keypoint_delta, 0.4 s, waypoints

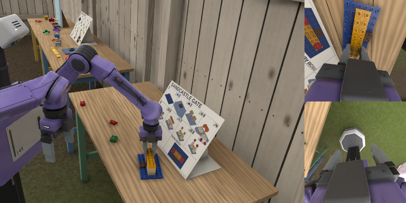R -257 540 688, 0 100 0, -28 0 -96, 94. L 33 753 966, 1 100 -1, -99 1 -14, 31. Base. Camera 1551, 3 46 89, 100 -6 0

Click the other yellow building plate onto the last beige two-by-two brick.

R503501500500500501500499501 L502501499480499499513500504 B500500500
